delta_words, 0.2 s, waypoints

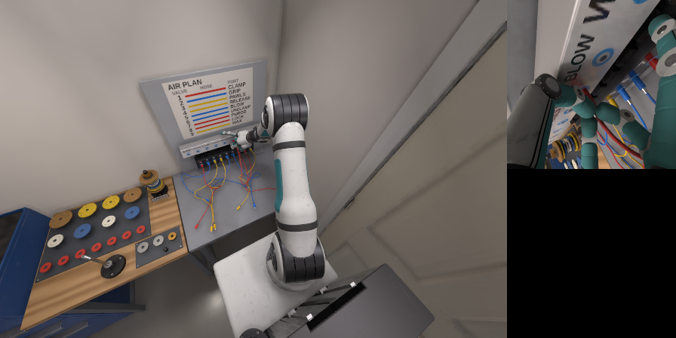R -114 680 780, -64 61 46, -11 52 -85, 6, tips 0 -7 128, 89 -29 145, 10 8 132, -10 9 134, -89 -29 145. Base. Camera 880, 0 77 64, 100 0 0

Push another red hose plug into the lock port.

R right 3 up 1 near 7 tipaway 0 close 6t500498502i502499499m495499497r506497496l498499499 B500500500
